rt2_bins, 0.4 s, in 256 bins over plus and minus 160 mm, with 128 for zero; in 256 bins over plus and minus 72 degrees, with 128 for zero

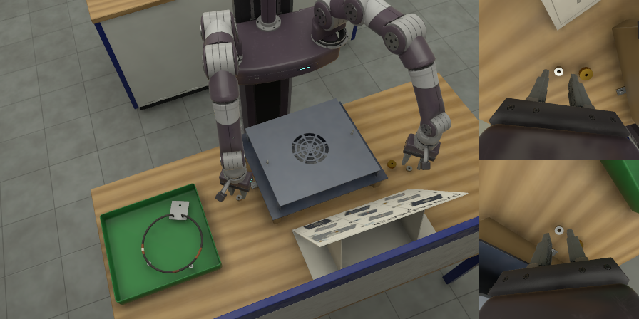R 483 -245 49, -1 0 -100, -52 -85 0, 32. L 521 343 47, -1 -1 -100, -58 -82 1, 40. Base. Camera 1088 -286 1277, -51 5 -86, 22 97 -7

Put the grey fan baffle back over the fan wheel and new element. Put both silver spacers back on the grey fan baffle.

0 128 128 126 128 128 128 169 128 128 128 128 128 128 147 128 128 128
